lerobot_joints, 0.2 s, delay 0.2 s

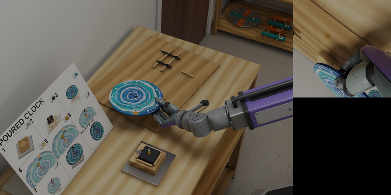R joints -20 69 29 -75 -48 -89, 675 33 115, 85 -48 21, 14 -19 -97, 1, tips 16 41 122, 20 58 121, 4 55 123, -12 53 118, -28 55 107. Torso joints 664. Base. Camera 390 1247 1369, 18 -69 -70, -96 -27 1
{"j1.pos": -19.9, "j2.pos": 68.8, "j3.pos": 28.9, "j4.pos": -75.2, "j5.pos": -48.5, "j6.pos": -88.8, "grip.pos": 1, "thumb_x.pos": 15.6, "thumb_y.pos": 40.7, "thumb_z.pos": 121.8, "index_x.pos": 20.3, "index_y.pos": 57.9, "index_z.pos": 121.4, "middle_x.pos": 4.2, "middle_y.pos": 55.3, "middle_z.pos": 122.8, "ring_x.pos": -11.9, "ring_y.pos": 53.2, "ring_z.pos": 118.0, "little_x.pos": -27.5, "little_y.pos": 55.1, "little_z.pos": 107.2, "t1.pos": 664.0, "forward.pos": 0.0, "left.pos": 0.0, "turn_left.pos": 0.0}

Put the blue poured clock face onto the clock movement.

{"j1.pos": -32.5, "j2.pos": 69.3, "j3.pos": 34.9, "j4.pos": -72.0, "j5.pos": -61.7, "j6.pos": -85.7, "grip.pos": 0, "thumb_x.pos": 14.8, "thumb_y.pos": 62.8, "thumb_z.pos": 110.8, "index_x.pos": 20.2, "index_y.pos": 51.2, "index_z.pos": 119.5, "middle_x.pos": 4.6, "middle_y.pos": 45.6, "middle_z.pos": 118.5, "ring_x.pos": -11.7, "ring_y.pos": 52.8, "ring_z.pos": 118.4, "little_x.pos": -27.4, "little_y.pos": 55.5, "little_z.pos": 107.4, "t1.pos": 664.1, "forward.pos": 0.1, "left.pos": 0.2, "turn_left.pos": 0.0}
